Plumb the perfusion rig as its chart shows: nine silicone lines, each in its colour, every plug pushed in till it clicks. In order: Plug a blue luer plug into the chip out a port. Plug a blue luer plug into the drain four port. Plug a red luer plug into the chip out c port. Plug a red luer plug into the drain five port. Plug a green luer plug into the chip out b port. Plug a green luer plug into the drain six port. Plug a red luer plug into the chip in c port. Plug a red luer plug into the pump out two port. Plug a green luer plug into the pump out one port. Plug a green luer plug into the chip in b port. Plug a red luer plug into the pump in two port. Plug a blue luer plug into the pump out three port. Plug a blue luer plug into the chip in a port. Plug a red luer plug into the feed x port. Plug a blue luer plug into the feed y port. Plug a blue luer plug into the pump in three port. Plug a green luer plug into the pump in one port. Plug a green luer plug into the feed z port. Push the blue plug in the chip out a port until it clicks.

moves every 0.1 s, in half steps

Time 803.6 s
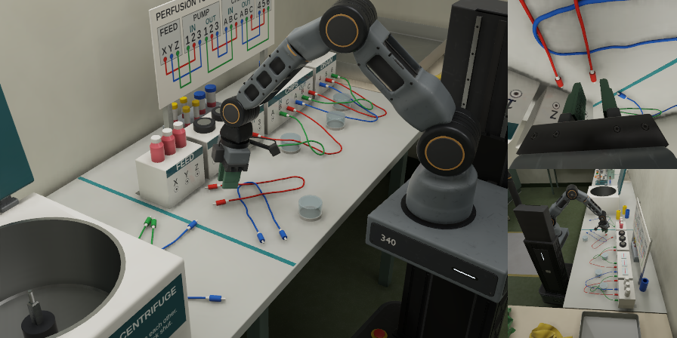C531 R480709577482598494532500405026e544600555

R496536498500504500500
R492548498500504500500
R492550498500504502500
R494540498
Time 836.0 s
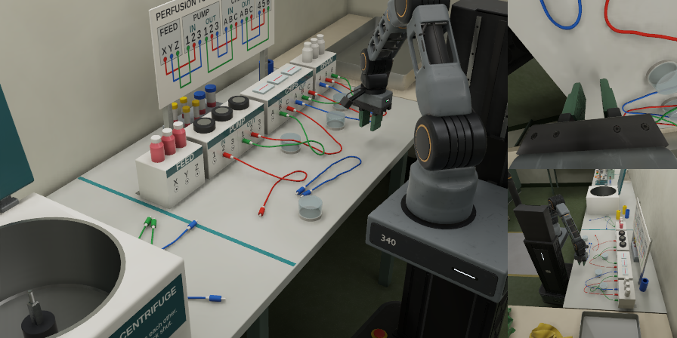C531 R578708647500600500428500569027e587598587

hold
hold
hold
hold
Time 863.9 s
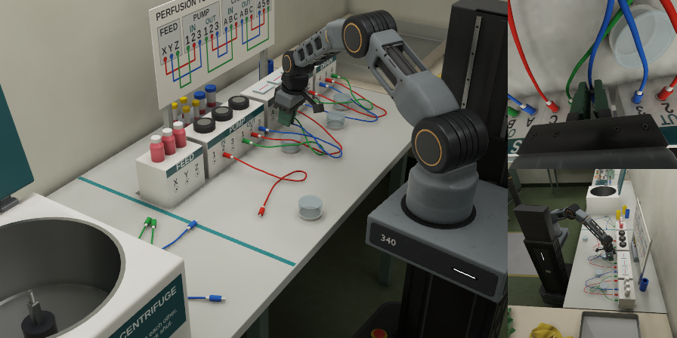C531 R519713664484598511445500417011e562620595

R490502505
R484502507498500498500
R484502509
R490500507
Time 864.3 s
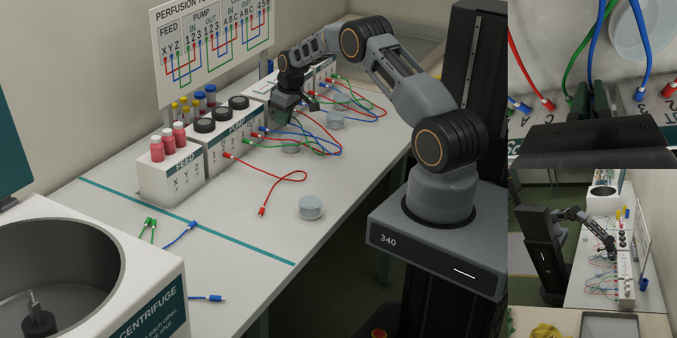C531 R517713666485598510444500417011e560623595

hold
hold
R485500511
R473500518
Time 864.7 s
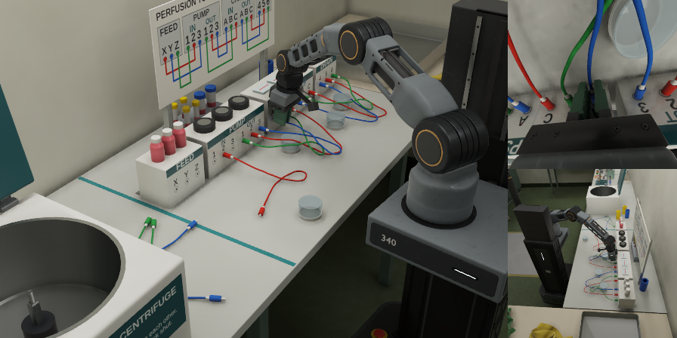C531 R516713666486599509445499417011e560624596

R473500518
R477500515
hold
hold
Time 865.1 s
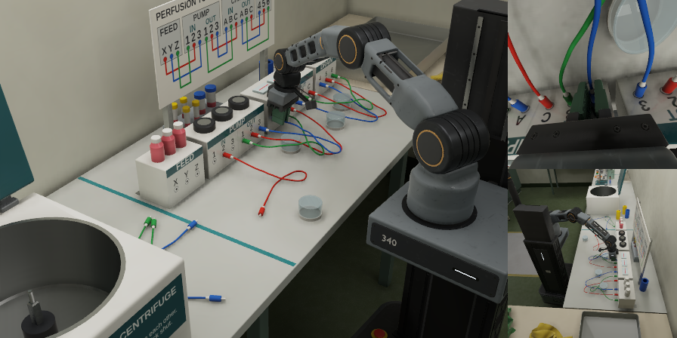C531 R515713667487599508445499417011e559627597

R492500506
R502500500
R504500498
hold
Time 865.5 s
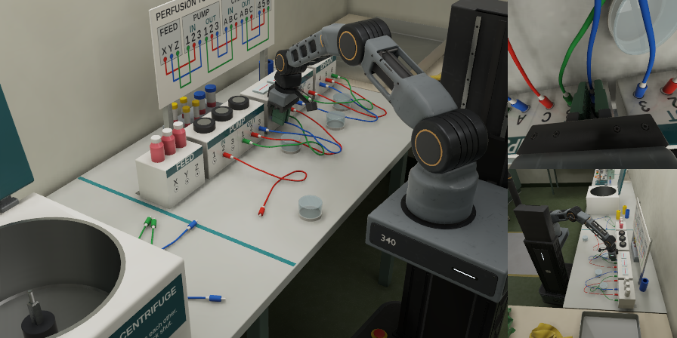C531 R515713667485598510444500417011e560625596

hold
R502500496500500500510
R502496496500500500515
R507478490
R511458475500498500500
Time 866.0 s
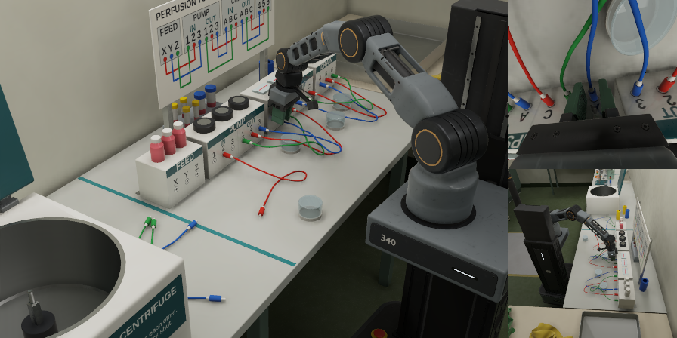C531 R516711666485598510444500417023e560623595

R507456442500484500500
R499466408500468500500
R490480386500452500500
R485494381500440500500
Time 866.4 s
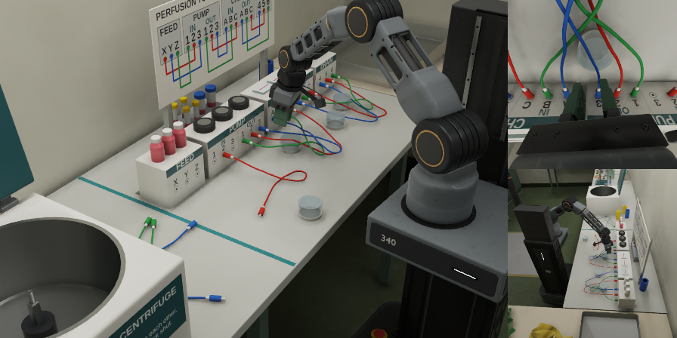C531 R516704649483598507462500407026e562608586

R481502381500430500500
R480502387498426500500
R480502391498422500500
R480504391500420500500
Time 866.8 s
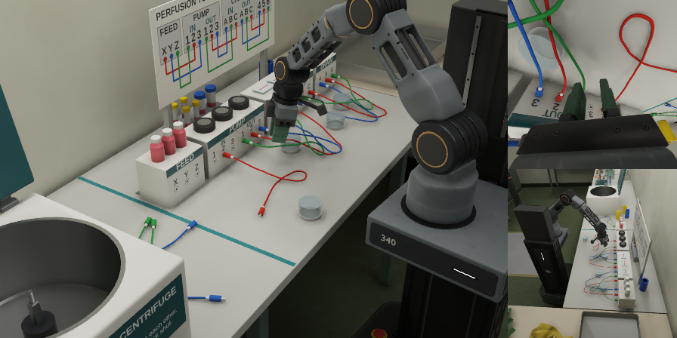C531 R511704623482598496521500402026e561599576

R480504393500422500500
R478504393498422500500
R478504395498422500500
R480506391500422500500
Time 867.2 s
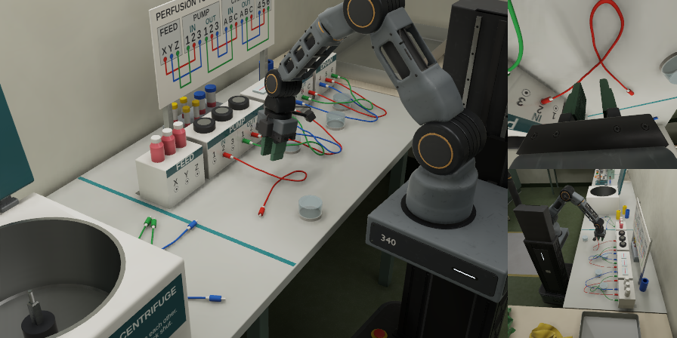C531 R507705600487598487571500429026e558595568

R480506389500428500500
R480508389498434500500
R480508399498444500500
R483508413500458500500
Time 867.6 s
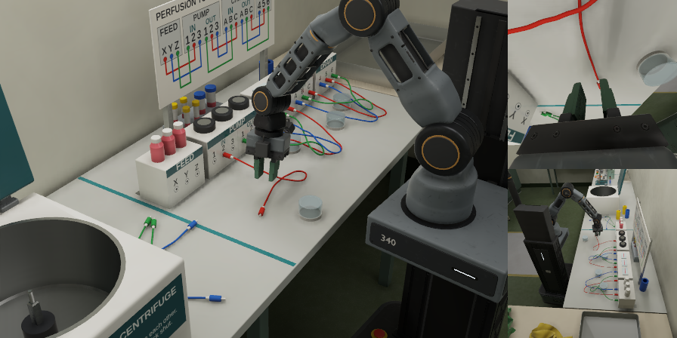C531 R503707578494598482594500467026e554593559

R488506435500474500500
R492506456498486500500
R495506478498494500500
R498508492
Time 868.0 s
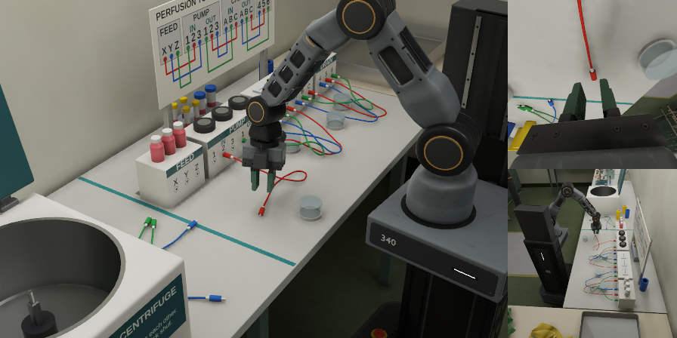C531 R501708570496598482597500477026e552593555

hold
hold
hold
R500518498
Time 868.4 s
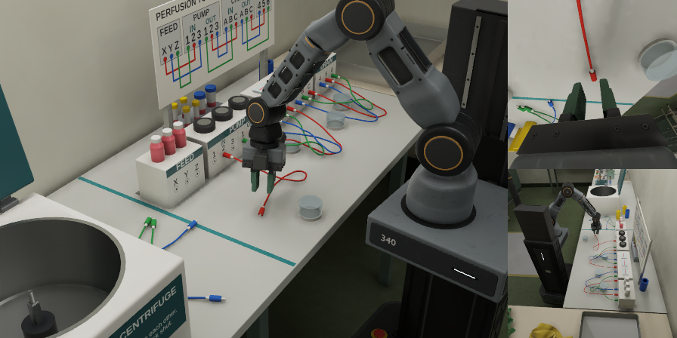C531 R501709570495598481597500476026e552593555

R500538494
R500550492
R500550492
R500542494
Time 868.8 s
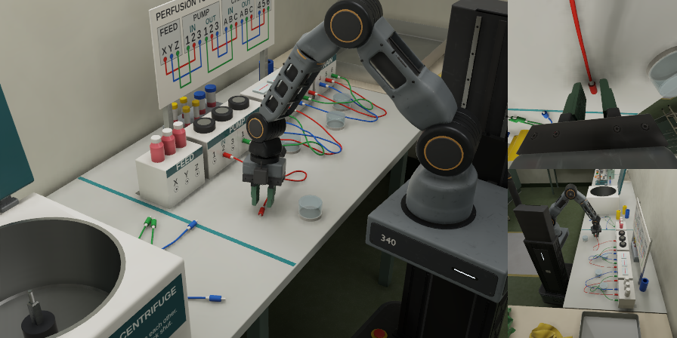C531 R501719568496598481597500476026e547598557

R498530496
R498518498
R500512500
hold
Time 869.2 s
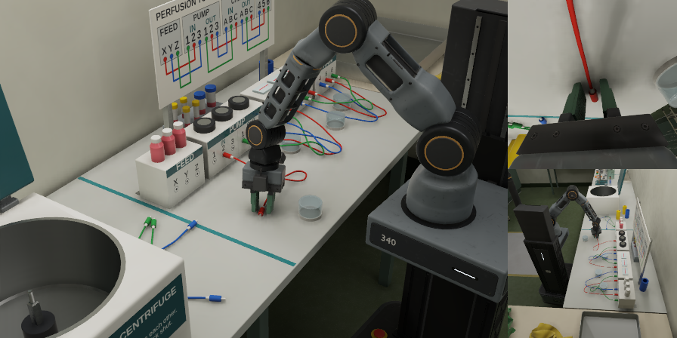C531 R501722568496598481597500476026e544601557

R500506500500500500474
hold
hold
hold
hold
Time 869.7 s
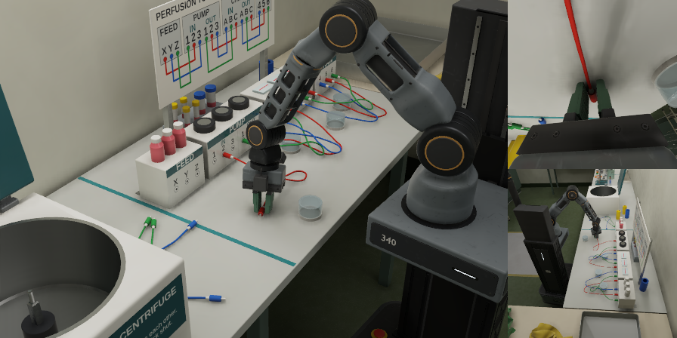C531 R501722568496598482597500476012e544601557

hold
hold
hold
hold
hold
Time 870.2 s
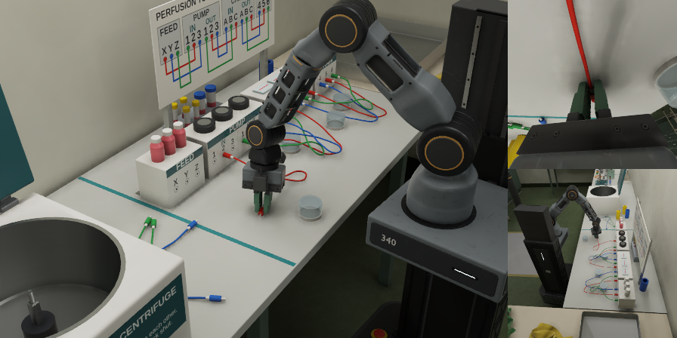C531 R501722568496598482597500476010e544601557

R496486500500502500500
R490466501500508500500
R474450501500532500500
R458448502500558500500
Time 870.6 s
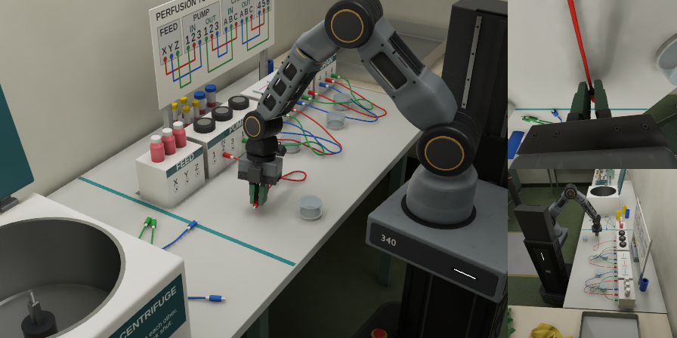C531 R497715568493598483592500461010e546598556

R448456503500576500500
R446466503500582500500
R448474507498586500500
R451476511498588502500
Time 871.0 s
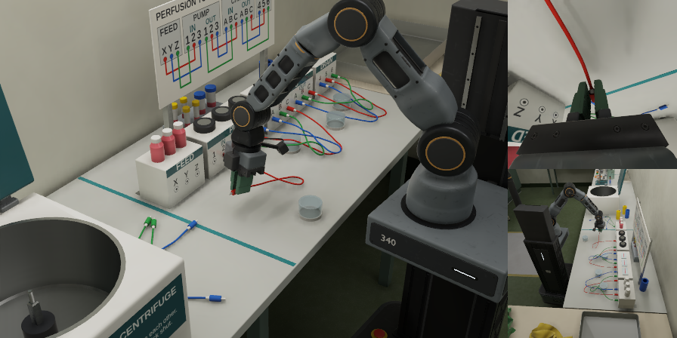C531 R486708570484598490554500416010e547596553

R453480517500588502500
R453484521500588500500
R453494523500588500500
R453500519500586500500
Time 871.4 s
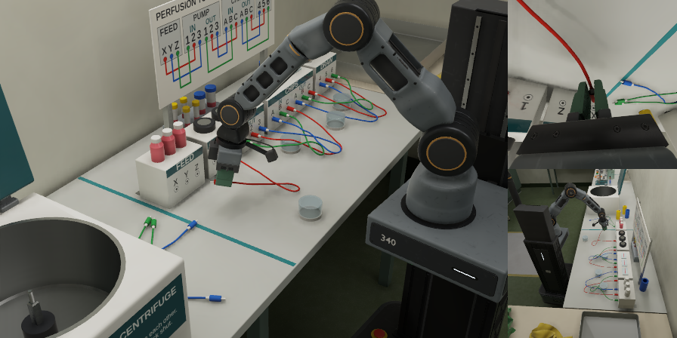C531 R476705574481598501494500400010e545598552

R450506501500586500500
R445512481500580500500
R440522471500558502500
R438528473500534502500
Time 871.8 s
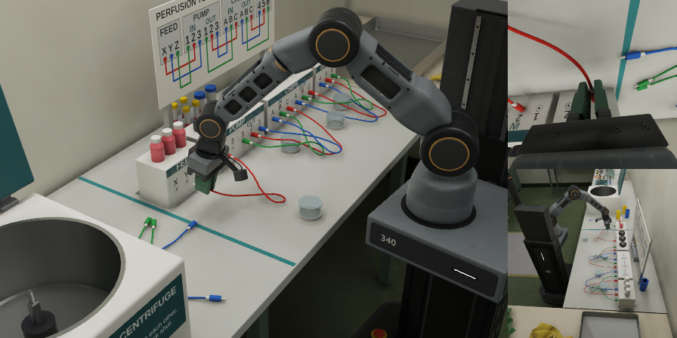C531 R466708571484598510450501413010e537604548

R449528489498516500500
R464522504
R478512509
R488504509
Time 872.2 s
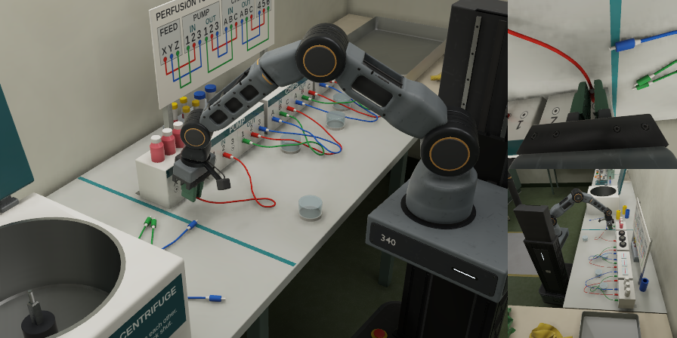C531 R457713571484598510444500417010e531612548

hold
R500500502
R500500500
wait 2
R496500504
